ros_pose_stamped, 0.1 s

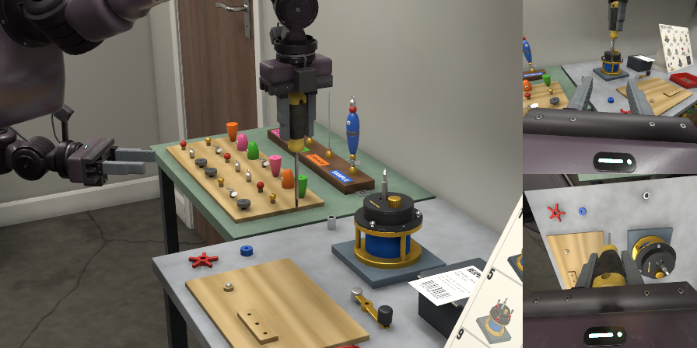R 425 -323 233, -1 1 -100, 91 -42 -1, 33. L 296 -77 162, 50 -87 0, -87 -50 0, 49. Base. Camera -629 -1207 693, 69 63 -36, 67 -75 -4
right_pose: {position: {x: 0.4251, y: -0.3231, z: 0.2328}, orientation: {x: -0.843, y: -0.537, z: 0.001, w: 0.006}}
right_gripper: {position: 0.0327}
left_pose: {position: {x: 0.2963, y: -0.0769, z: 0.1616}, orientation: {x: 0.610, y: -0.354, z: 0.615, w: 0.353}}
left_gripper: {position: 0.0492}
base: {forward: 0.0000, left: 0.0000, turn_left: 0.000}

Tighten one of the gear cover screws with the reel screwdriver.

right_pose: {position: {x: 0.4501, y: -0.3587, z: 0.2417}, orientation: {x: -0.812, y: -0.584, z: 0.000, w: 0.002}}
right_gripper: {position: 0.0000}
left_pose: {position: {x: 0.2963, y: -0.0769, z: 0.1618}, orientation: {x: 0.610, y: -0.354, z: 0.615, w: 0.353}}
base: {forward: 0.0002, left: -0.0001, turn_left: 0.000}
